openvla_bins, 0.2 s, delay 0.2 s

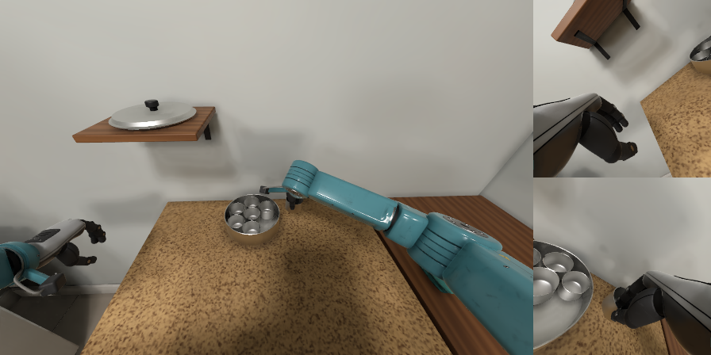R 88 91 625, 1 79 62, 24 -60 76, 0, tips 16 41 125, 21 54 126, 5 55 125. L -406 168 441, -5 60 79, 17 79 -59, 31, tips 15 -24 124, 21 -70 126, 4 -70 125. Base. Head -3 35. Camera 1325, 0 -81 -58

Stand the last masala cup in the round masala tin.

108 133 121 130 134 133 0 128 128 128 128 128 128 128 128 128 128 128 128 128 128 128 81 128 128 128 128 128 128 128 128 128 128 128 128 128 128
